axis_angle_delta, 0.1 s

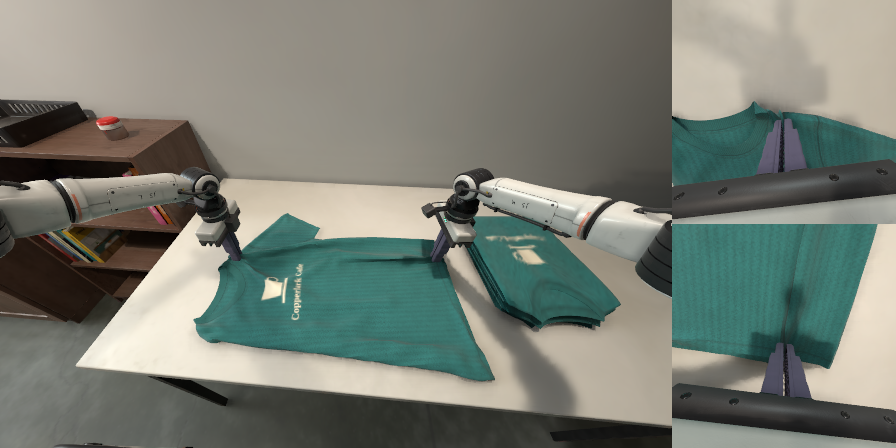R 584 -264 36, 0 0 -100, 100 8 0, 4. L 545 335 35, 1 0 -100, 100 -2 1, 3. Base. Camera 151 6 575, 71 5 -70, 7 -100 0

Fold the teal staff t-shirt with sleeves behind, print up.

right position: -0.2 0.0 1.8; rotation: 0.05 -0.71 -0.71 0.7; gripper: 0.1
left position: 0.0 -0.1 1.8; rotation: 0.51 -0.50 -0.70 0.1; gripper: 0.1
base: 0.0 0.0 0.0
